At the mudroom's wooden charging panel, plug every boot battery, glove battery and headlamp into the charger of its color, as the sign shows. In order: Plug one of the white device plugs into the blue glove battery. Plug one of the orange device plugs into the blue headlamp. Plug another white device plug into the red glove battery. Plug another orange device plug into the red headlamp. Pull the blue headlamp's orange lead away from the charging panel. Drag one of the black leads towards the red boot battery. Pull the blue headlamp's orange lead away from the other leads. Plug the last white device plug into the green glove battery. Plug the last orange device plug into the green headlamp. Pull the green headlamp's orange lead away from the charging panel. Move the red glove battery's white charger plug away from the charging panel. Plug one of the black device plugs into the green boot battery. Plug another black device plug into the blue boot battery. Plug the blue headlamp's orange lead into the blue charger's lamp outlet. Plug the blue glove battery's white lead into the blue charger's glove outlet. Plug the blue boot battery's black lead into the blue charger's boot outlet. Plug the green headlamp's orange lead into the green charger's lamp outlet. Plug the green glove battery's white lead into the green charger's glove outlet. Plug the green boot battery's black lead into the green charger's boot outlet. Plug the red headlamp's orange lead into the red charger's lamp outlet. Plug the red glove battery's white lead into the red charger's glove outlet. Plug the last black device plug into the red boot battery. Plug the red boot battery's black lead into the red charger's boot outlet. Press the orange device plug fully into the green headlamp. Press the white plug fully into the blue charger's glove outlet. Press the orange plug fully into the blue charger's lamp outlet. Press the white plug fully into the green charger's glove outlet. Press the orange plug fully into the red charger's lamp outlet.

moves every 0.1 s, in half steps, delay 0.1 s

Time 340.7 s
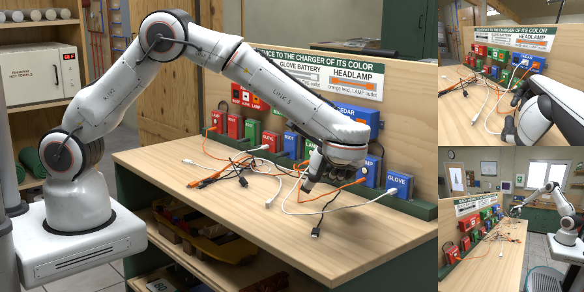C517 R556616550467585541548478585013t524542655i525591656m509562605r486557594l470556584e477521516

R495514489493464496500
R495512489493464496500
R493512488493466496500
R493512488493466496500
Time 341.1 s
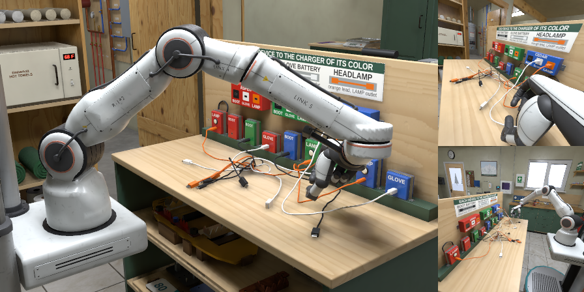C517 R555620547461588527523481596013t524542655i525591656m509562605r486557594l470556584e484529516

R492512490492466497500
R493512493492464497500
R491510492491464499500
R492510490489466498500
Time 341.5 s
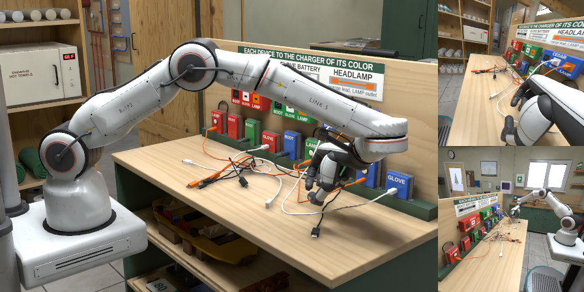C517 R554623544458590511496486599013t524542655i525591656m509562605r486557594l470556584e490537519

R492512490489466498500
R492512490489464498500
R491510492490464501500
R491510492490466501500
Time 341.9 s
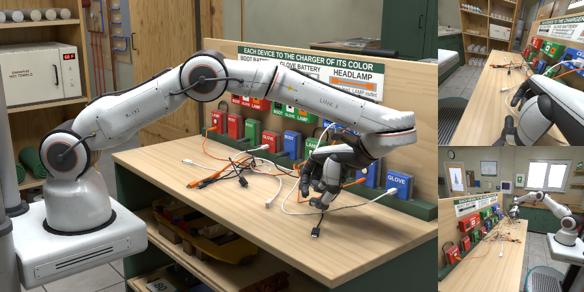C517 R553625540459591493470494595013t524542655i525591656m509562605r486557594l470556584e494543524

R491510492487466501500
R491510492489468502500
R493506496493480503500
R495500497497494501500
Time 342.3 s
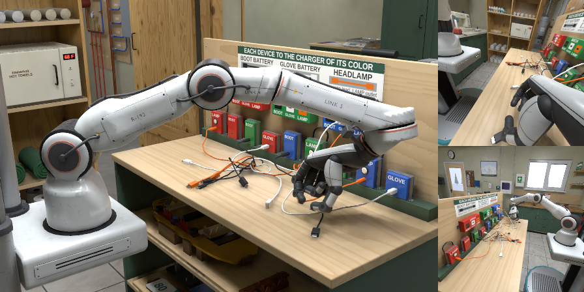C517 R552628538461590478450499587013t524542655i525591656m509562605r486557594l470556584e497548528

R496498499
hold
hold
hold
hold
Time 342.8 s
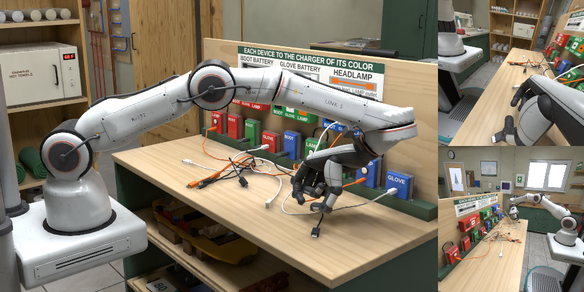C517 R552628538461590478450500587013t524542655i525591656m509562605r486557594l470556584e497547528

hold
R496498502
hold
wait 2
R503502485501494498500t500496500i499504500
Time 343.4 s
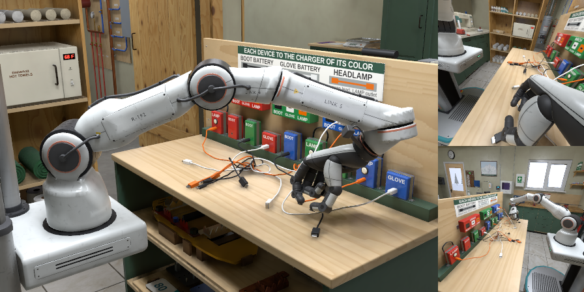C517 R551628538461590478450500587013t524542655i525591656m509562605r486557594l470556584e496547529

R510506468503488495500
R513514456506486494500
R514522454506484494500
R510532468505486496500
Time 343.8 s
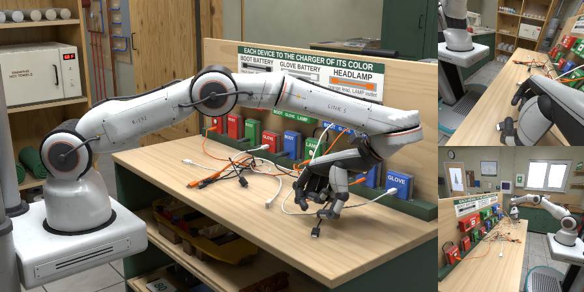C517 R555631530467592478442498581019t524538655i524595656m509562605r486557594l470556584e498552526

R503536485502490497500
R499534497
R499526502
R497520501
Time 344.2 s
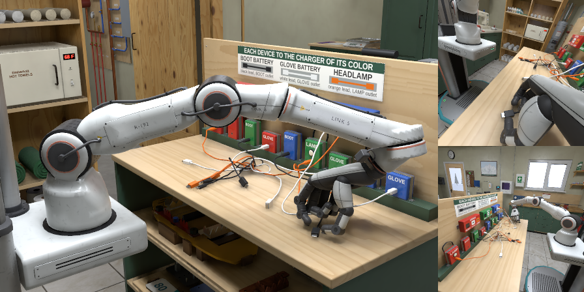C517 R556639528468592478438498579019t524538655i524595656m509562605r486557594l470556584e500557525

R497514501
hold
R497504501
Rt500507500i501495500
hold
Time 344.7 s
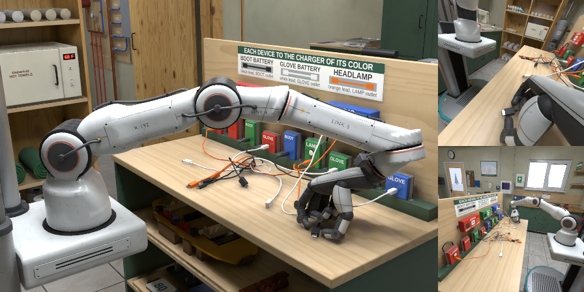C517 R556640528469592477438499579018t525539654i524595656m509562605r486557594l470556584e500557525

hold
Rt499501501i500496501
Ri500496501
Rt499501501i500496501
